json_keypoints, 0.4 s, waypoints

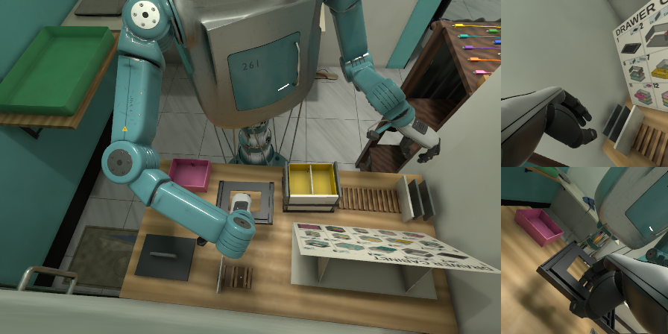R 389 -202 141, 0 3 -100, -89 46 1, 31, tips 15 22 124, 21 68 125, 4 68 125. L 458 309 214, 17 19 -97, -77 -58 -25, 16, tips 15 -31 124, 21 -62 125, 4 -62 125. Base. Camera 635 -239 878, -46 14 -88, 40 91 -6
{"right": {"points": [388.4, -206.3, 261.2, 411.7, -214.2, 140.9, 366.1, -190.3, 141.5], "thumb": [15.3, 21.9, 124.3], "index": [21.3, 68.2, 125.1], "middle": [3.8, 68.5, 125.1]}, "left": {"points": [437.8, 286.9, 329.9, 443.6, 298.9, 209.3, 471.7, 320.1, 218.2], "thumb": [15.3, -31.0, 124.4], "index": [21.1, -62.2, 125.4], "middle": [4.2, -62.4, 125.4]}, "base": [0.0, 0.0, 0.000]}

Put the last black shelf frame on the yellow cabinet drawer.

{"right": {"points": [395.4, -56.0, 314.3, 415.1, -63.3, 194.7, 381.9, -47.2, 194.0], "thumb": [16.0, 32.6, 122.2], "index": [21.0, 61.7, 123.5], "middle": [3.9, 64.0, 123.6]}, "left": {"thumb": [15.4, -30.8, 124.4], "index": [21.0, -62.2, 124.7], "middle": [4.3, -62.6, 125.5]}}
